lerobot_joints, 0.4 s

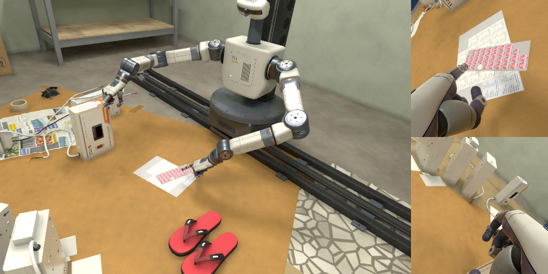R joints 68 50 -60 82 56 -56 23, 714 -315 317, 18 1 -98, 97 13 18, 28, tips 16 17 107, 16 76 108, 7 43 74, -10 40 66, -21 39 60. L joints 67 41 -100 86 83 -30 -19, 550 135 64, 0 5 -100, -48 88 4, 0, tips 33 -78 95, 27 -144 97, 5 -40 64, -10 -38 59, -22 -38 55. Torso joints 16. Base. Camera 1329 776 962, -65 -53 -55, -67 74 7
{"right_j1.pos": 68.0, "right_j2.pos": 49.8, "right_j3.pos": -60.2, "right_j4.pos": 82.1, "right_j5.pos": 56.4, "right_j6.pos": -55.8, "right_j7.pos": 23.2, "right_grip.pos": 29, "right_thumb_x.pos": 15.9, "right_thumb_y.pos": 17.0, "right_thumb_z.pos": 106.5, "right_index_x.pos": 16.0, "right_index_y.pos": 76.3, "right_index_z.pos": 108.0, "right_middle_x.pos": 6.5, "right_middle_y.pos": 43.4, "right_middle_z.pos": 74.2, "right_ring_x.pos": -9.8, "right_ring_y.pos": 39.8, "right_ring_z.pos": 66.2, "right_little_x.pos": -21.3, "right_little_y.pos": 38.7, "right_little_z.pos": 59.7, "left_j1.pos": 67.0, "left_j2.pos": 41.0, "left_j3.pos": -100.3, "left_j4.pos": 86.0, "left_j5.pos": 83.2, "left_j6.pos": -30.1, "left_j7.pos": -18.7, "left_grip.pos": 0, "left_thumb_x.pos": 32.8, "left_thumb_y.pos": -77.7, "left_thumb_z.pos": 94.9, "left_index_x.pos": 26.8, "left_index_y.pos": -143.6, "left_index_z.pos": 97.2, "left_middle_x.pos": 5.1, "left_middle_y.pos": -40.1, "left_middle_z.pos": 64.4, "left_ring_x.pos": -10.0, "left_ring_y.pos": -38.0, "left_ring_z.pos": 58.7, "left_little_x.pos": -22.2, "left_little_y.pos": -37.5, "left_little_z.pos": 54.7, "t1.pos": 16.3, "forward.pos": 0.0, "left.pos": 0.0, "turn_left.pos": 0.0}

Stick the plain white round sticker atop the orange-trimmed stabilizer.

{"right_j1.pos": 64.6, "right_j2.pos": 45.3, "right_j3.pos": -62.5, "right_j4.pos": 90.0, "right_j5.pos": 49.6, "right_j6.pos": -58.0, "right_j7.pos": 31.1, "right_grip.pos": 29, "right_thumb_x.pos": 16.1, "right_thumb_y.pos": 16.8, "right_thumb_z.pos": 106.4, "right_index_x.pos": 15.9, "right_index_y.pos": 76.3, "right_index_z.pos": 107.9, "right_middle_x.pos": 6.5, "right_middle_y.pos": 43.4, "right_middle_z.pos": 74.3, "right_ring_x.pos": -9.8, "right_ring_y.pos": 40.0, "right_ring_z.pos": 65.4, "right_little_x.pos": -20.8, "right_little_y.pos": 38.8, "right_little_z.pos": 59.1, "left_j1.pos": 68.4, "left_j2.pos": 31.0, "left_j3.pos": -97.5, "left_j4.pos": 64.9, "left_j5.pos": 102.6, "left_j6.pos": -45.9, "left_j7.pos": -49.6, "left_grip.pos": 0, "left_thumb_x.pos": 32.7, "left_thumb_y.pos": -78.1, "left_thumb_z.pos": 94.1, "left_index_x.pos": 26.9, "left_index_y.pos": -143.7, "left_index_z.pos": 97.0, "left_middle_x.pos": 5.2, "left_middle_y.pos": -39.3, "left_middle_z.pos": 64.6, "left_ring_x.pos": -10.1, "left_ring_y.pos": -38.0, "left_ring_z.pos": 58.5, "left_little_x.pos": -22.0, "left_little_y.pos": -37.5, "left_little_z.pos": 54.7, "t1.pos": 16.7, "forward.pos": 0.0, "left.pos": 0.0, "turn_left.pos": 0.0}
